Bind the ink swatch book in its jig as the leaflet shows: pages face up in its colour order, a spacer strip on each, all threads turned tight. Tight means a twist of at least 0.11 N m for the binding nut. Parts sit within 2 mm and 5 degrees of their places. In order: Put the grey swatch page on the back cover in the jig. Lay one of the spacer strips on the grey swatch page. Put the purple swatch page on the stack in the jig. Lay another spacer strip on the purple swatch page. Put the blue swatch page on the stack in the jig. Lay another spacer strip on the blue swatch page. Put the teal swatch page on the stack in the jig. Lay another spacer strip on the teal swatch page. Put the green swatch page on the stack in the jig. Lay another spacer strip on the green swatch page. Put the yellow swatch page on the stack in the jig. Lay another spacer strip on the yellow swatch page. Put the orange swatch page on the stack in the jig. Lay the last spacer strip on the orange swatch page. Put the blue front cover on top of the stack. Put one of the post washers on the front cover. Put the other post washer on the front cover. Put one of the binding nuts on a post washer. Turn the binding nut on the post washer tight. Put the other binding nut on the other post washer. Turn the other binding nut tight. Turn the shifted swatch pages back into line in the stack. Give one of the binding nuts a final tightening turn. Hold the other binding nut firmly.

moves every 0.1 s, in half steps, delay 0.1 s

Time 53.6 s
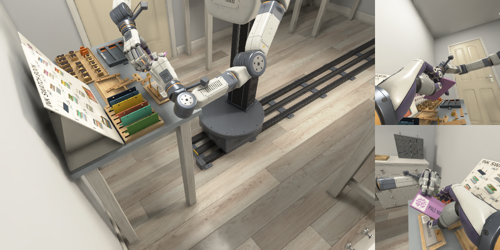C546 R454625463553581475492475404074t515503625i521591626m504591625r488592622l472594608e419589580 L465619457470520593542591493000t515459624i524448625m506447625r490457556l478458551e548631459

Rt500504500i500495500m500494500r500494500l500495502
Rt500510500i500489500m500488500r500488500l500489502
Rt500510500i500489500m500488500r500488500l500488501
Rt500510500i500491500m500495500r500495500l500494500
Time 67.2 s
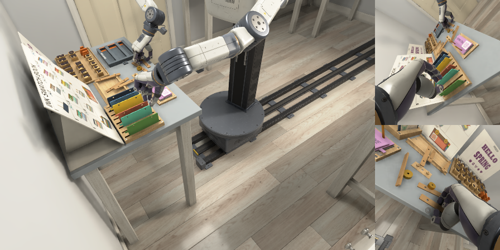C546 R433663523500600500417500444008t517530607i518564608m506543574r490540566l478539560e417579604 L458628410468595492553511416013t515467624i523439625m507439625r490460566l479461560e541592446

hold
hold
Rt500505500i500495500
hold
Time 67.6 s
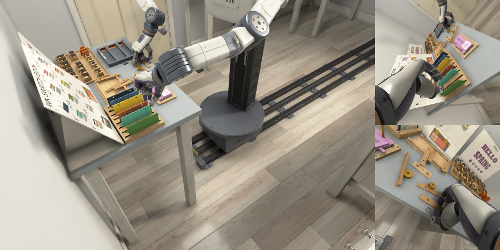C546 R433663523500600499417499444007t517531607i518563608m506543574r490540566l478539560e417580603 L458628410468595492553511416013t515467624i523439625m507439625r490460566l479461560e541592446

Ri501495500
R501502502t500498499i500499499
Rt501501498i501497498m500500499r500500499l500500499
Ri501496498m500500497r500500497l501500497
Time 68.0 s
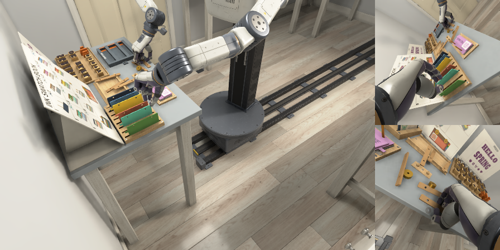C546 R433664523500600500417500444004t518533606i518560607m506543574r490540566l478539560e417580604 L458628410468595492553511416013t515467624i523439625m507439625r490460566l479461560e541592446

Rt500503499
Rm500500497r500500497l501500497
Rt500504499m500500497r500501497l500501498
hold
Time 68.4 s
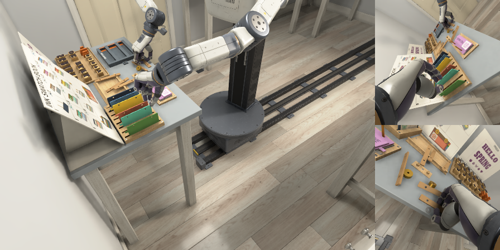C546 R433664523500600500417500444004t518533606i519560607m506544570r490540563l479539556e417580604 L458628410468595492553511416013t515467624i523439625m507439625r490460566l479461560e541592446

Ri500496499
hold
hold
R500492500t501506498i501494498m500501498r500501498l500500498
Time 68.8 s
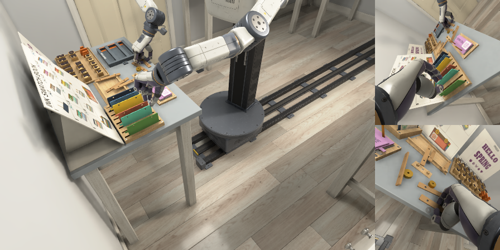C546 R433663523500600500417500444004t518533606i518560608m506543569r490541561l479540555e417580604 L458628410468595492553511416013t515467624i523439625m507439625r490460566l479461560e541592446

R498482501
R500464500t500507497i501493497m500500497r500501497l500501498
R500450500t500508496i501492496m500500497l500501498
R501428497e505462515
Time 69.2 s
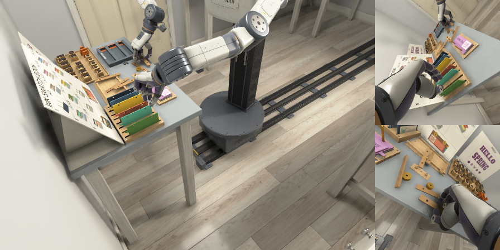C546 R433657523500600500417500444004t518533607i518560608m506544565r490542558l478541553e418577606 L458628410468595492553511416013t515467624i523439625m507439625r490460566l479461560e541592446

R501416493t501509495m500501498r500501498e506458513
R507416473e503456488
R514428448e500460456
R525456419499500498500e501468414
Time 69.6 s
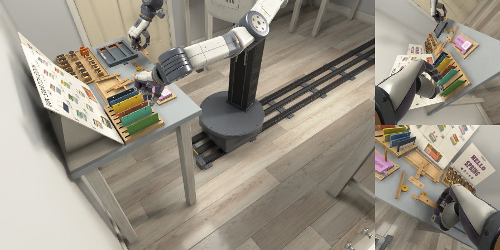C546 R435641518500600500417500444004t518533607i518560609m506545563r490543557l478541552e418568604 L458627410468594492553510416013t515467624i523439625m507439625r490460566l479461560e541592446

R530482396e503482386
R532498387497500499500t501509496i502491495m500500499l500501499e510492377
R531500389497500499500e516500385
R533500388e525502385
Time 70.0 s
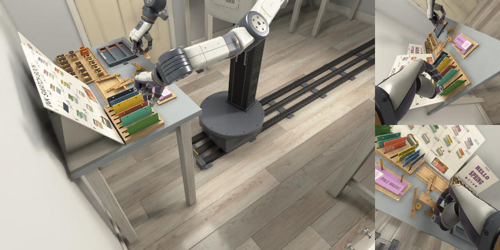C546 R441639497501600499417500444004t518533607i518560609m506545563r490543556l478542551e420566580 L458628410468595492553511416013t515467624i523439625m507439625r490460566l479461560e541592446

R533500388497500499500e530504392
R533500388497500497500e534508401
R533500388e540508405
R531502394496500500500
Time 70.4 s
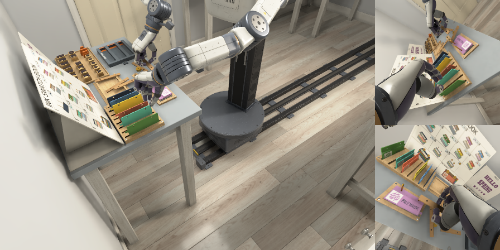C546 R448639474503600498417501445004t518533607i518560609m506545562r490543556l478542551e428567559 L458628410468595492553510416013t515467624i523439625m507439625r490460566l479461560e541592446

R528506402
R519522434
R507536468497500499500
R500530491
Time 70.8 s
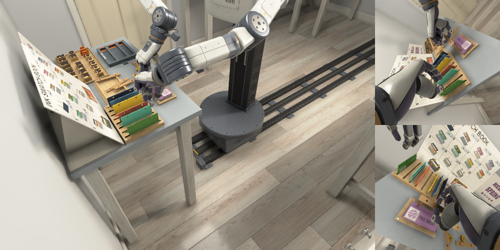C546 R453643459503600496417500445004t518533607i518560609m506545562r490543556l478542551e434572547 L458628410468595492553511416013t515467624i523439625m507439625r490460566l479461560e541592446

hold
hold
hold
hold
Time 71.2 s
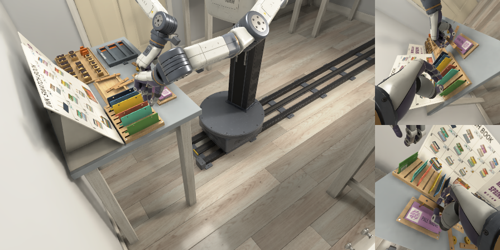C546 R453644459503600495417500445004t518533607i518560609m506545562r490543556l478542551e434573547 L458628410468595492553511416013t515467624i523439625m507439625r490460566l479461560e541592446

hold
R498498501
R498498501
hold
hold
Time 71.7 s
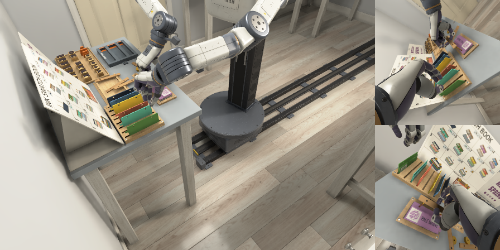C546 R452644459503600495417500445004t518533607i518560609m506545562r490543556l478542551e434573547 L458628410468595492553511416013t515467624i523439625m507439625r490460566l479461560e541592446

R500504500
R500508500498502501500
R500512500497502499500
R501512502
R500510500
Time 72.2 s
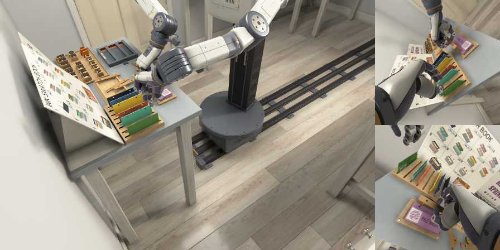C546 R452646459503600494416500445004t518533607i518560609m506545562r490543556l478542551e434574547 L458628410468595492553511416013t515467624i523439625m507439625r490460566l479461560e541592446

R500508500e500500500
R500508500e500500500
R500508500e503498497
Re500502500
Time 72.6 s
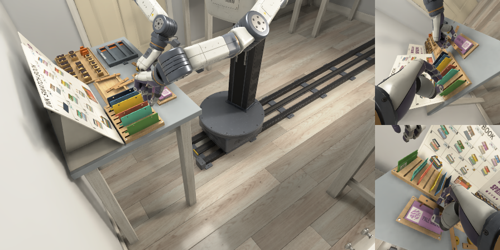C546 R452647459504600494416500445004t518533607i519560608m506545562r490543556l478542551e434574546 L458628410468595492553511416013t515467624i523439625m507439625r490460566l479461560e541592446

hold
hold
hold
R500506500
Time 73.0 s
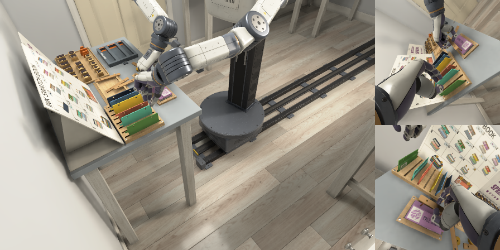C546 R452648459504600494416500445004t518533607i519560608m506545562r490543556l478542551e434575546 L458628410468595492553511416013t515467624i523439625m507439625r490460566l479461560e541592446

R500512500499498498500
R500518500
R500518500
R500518500
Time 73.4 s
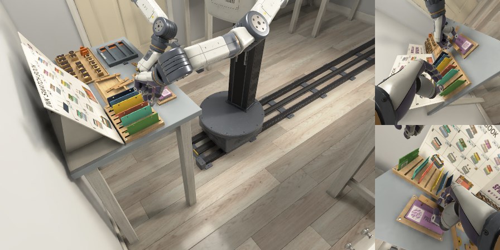C546 R452650459504600494417500445004t518533607i519560608m506545562r490543556l478542551e434576547 L458628410468595492553511416013t515467624i523439625m507439625r490460566l479461560e541592446

R500522500
R500522500t500508497
hold
hold
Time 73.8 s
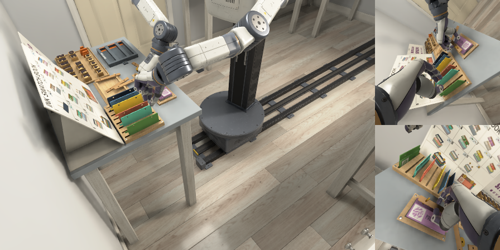C546 R452653459505600494417501445004t518533607i519559608m506545562r490543556l478542551e434578546 L458628410468595492553511416013t515467624i523439625m507439625r490460566l479461560e541592446

R501498502
hold
hold
Rt500505498i501496498 Lt500498500i500501500m499501500
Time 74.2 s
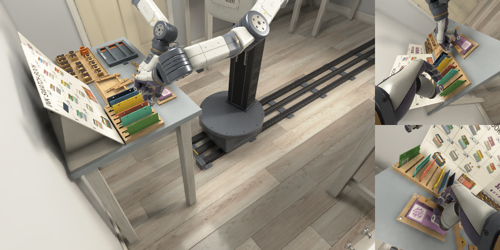C546 R452653459504600494417500445004t518533607i519559608m506545562r490543556l478542551e434578546 L458628410468595492553511416013t515467624i523439625m507439625r490460566l479461560e541592446

Rt501500500i500499500 Lt501493498i500503499m499503499r500499498l500499498
Rt500498500i500502500 Lt500498500i500501500m500501500r500499500l500500499
Rt500495500i500505500 Lt501494498i500503499m500503499r500499498l500500498
Rt499494500i499508500m500499503r500499502l500499501 Lt500504502i500499501m500499501r500500501l500500501
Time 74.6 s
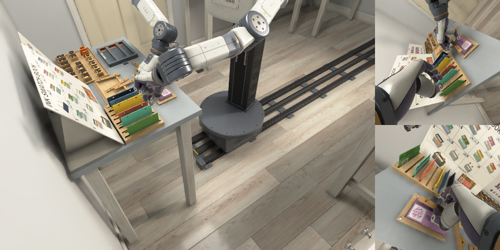C546 R452653459504600494417500445006t519532607i519560608m506545562r490543556l478542551e434578546 L458628410468595492553511416008t515463623i523441625m506441625r490459565l479461559e541592446

Rm500499506r500498504l501498505 Lt500504501l500500501
Rr500499503l500499503
Rt499500499m500500506r500499507l501499505
Rm500500506r500499505l501499504
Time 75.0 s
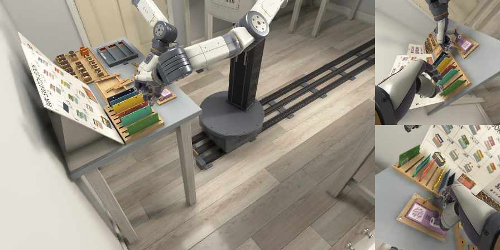C546 R452653459505600494417500445014t518527607i518567608m506544568r490541560l478540555e434578546 L458628410468595492553511416012t515466624i523440626m506440625r491460566l479461559e541592446

Rr500499505
R500486500m500500503l500500502 L487502519
R500458500l500500501e501470502 L468506554500498500500
R496434511497490497500 L450510584
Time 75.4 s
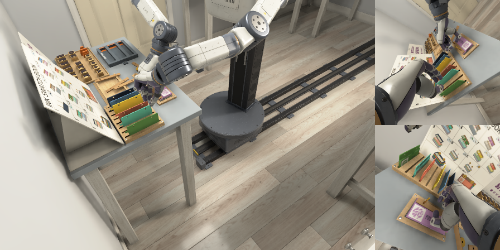C546 R452651459505600494417500445013t517527606i518567608m506544574r490540566l479539559e434576547 L456628412468595492553510416012t515467624i523440626m506440626r491460566l479461559e542595446

R490426526492474493500 L446512593500498500500
R483432545486460489500 L444510594500498500500
R481440555482448489500 L442510595
R481444559479442488500e450490632 L445514591500498500500
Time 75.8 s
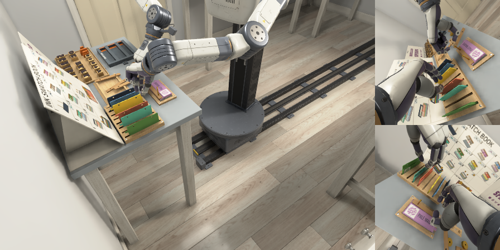C546 R451637465511599489430500429013t517527606i518567608m506544574r490540566l479539559e424570564 L445630431469595491554510417012t515467624i523440626m506440626r491460566l479461559e540602448

R481448559480442485500e462496629 L450522580
R480448557482442484500e474496622 L462534557
R481450555482444484500e484508604 L476548529
R481450550480446485500 L489548505
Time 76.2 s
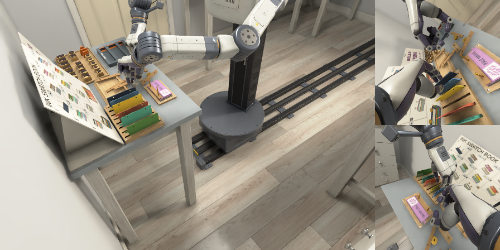C546 R447626477526595483463494407013t517527606i518567608m506544574r490540566l479539559e418570588 L436635445469595491555510417012t515467624i523440626m506440626r491460566l479461559e536607453

R481452546481450487500e491552577 L495528498
R482456543482454489500e494566555 L499508498
R487474530489468490500e498544529 L500500500
R495490513e500518509
